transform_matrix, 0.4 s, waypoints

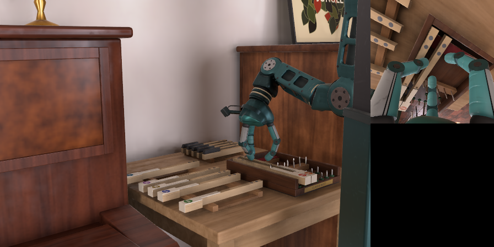R 314 193 70, 7 -1 -100, 53 -84 4, 42, tips 0 -17 151, 30 18 152, -31 18 153. Base. Camera -845 481 371, 98 -7 -17, -8 -100 -2
matrix: 0.843 0.533 0.067 0.314 0.535 -0.845 -0.007 0.193 0.052 0.042 -0.998 0.070; gripper: 0.042; thumb: 0.000 -0.017 0.151; index: 0.030 0.018 0.152; middle: -0.031 0.018 0.153
base: 0.000 0.000 0.000

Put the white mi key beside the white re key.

matrix: 0.843 0.533 0.066 0.314 0.535 -0.845 -0.007 0.193 0.053 0.041 -0.998 0.075; gripper: 0.044; thumb: 0.000 -0.020 0.152; middle: -0.030 0.018 0.152
